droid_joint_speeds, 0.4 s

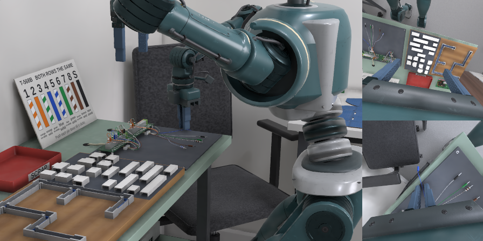R joints 90 54 -108 118 -99 77 -170, 383 -228 824, -2 -5 -100, -82 58 -1, 11. L joints 132 50 -98 113 -56 102 -116, 353 200 1126, 0 0 -100, 0 100 0, 110. Torso joints 348. Base. Camera -212 1418 1376, 33 -90 -29, -94 -35 1

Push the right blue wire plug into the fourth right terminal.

[-0.02, 0.01, -0.01, 0.00, -0.03, -0.02, -0.01, 0.90, 0.00, 0.00, 0.00, 0.00, 0.00, 0.00, 0.00, 0.00, 0.000, 0.000, 0.000, 0.000]
